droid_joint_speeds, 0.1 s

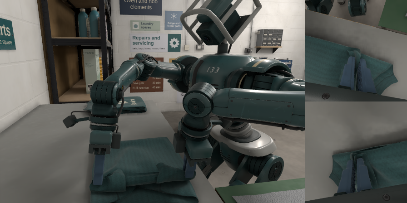R joints 103 -22 -118 38 -59 64 71, 552 178 847, 19 20 -96, -25 -94 -24, 6. L joints 104 74 -102 127 -74 80 36, 335 243 849, -7 -25 -97, 26 93 -26, 8. Torso joints 259. Base. Camera 618 638 1153, -40 -88 -24, -91 42 0

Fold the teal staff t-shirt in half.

[0.00, 0.03, -0.01, 0.06, -0.01, -0.06, 0.07, 0.96, -0.03, 0.01, -0.01, -0.03, 0.02, -0.03, -0.05, 0.95, -0.001, 0.000, 0.000, 0.00]
